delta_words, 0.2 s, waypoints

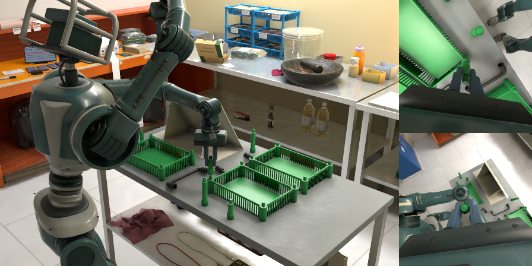R -135 303 1588, -26 82 51, 88 -2 47, 18. L 29 750 1462, 0 100 -1, -99 0 17, 18. Base. Camera 1726, -1 40 92, 100 1 0

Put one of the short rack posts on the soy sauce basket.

R right 0 close 18 L left 1 down 6 tipaway 1 close 17 B500500500
